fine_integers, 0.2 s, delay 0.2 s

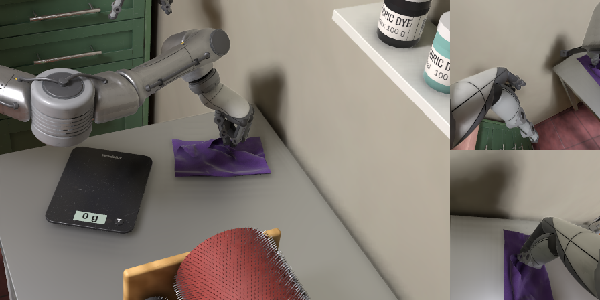R 762 -417 30, 1 -2 -100, 68 -73 2, 0, tips 17 41 135, 18 55 135, 7 48 70, -11 45 62. L 665 -133 205, 0 0 -100, -100 0 0, 104, tips 9 10 133, 25 -112 135, 6 -113 135, -11 -113 131. Camera 122 -1441 1047, 39 65 -65, 89 -45 9
76174,-41674,2967,29028,11422,105,0,1690,4084,13461,1796,5534,13543,706,4766,7001,-1053,4526,6227,66457,-13311,20469,-22225,22202,46,10370,877,991,13309,2492,-11246,13485,649,-11255,13531,-1139,-11322,13129

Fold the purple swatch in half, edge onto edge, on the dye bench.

75354,-41452,2313,29029,11420,106,0,1766,4947,13184,1917,4724,13253,703,4767,6991,-1051,4482,6207,66457,-13302,20469,-22221,22200,25,10370,877,991,13309,2492,-11246,13485,649,-11255,13531,-1139,-11322,13129
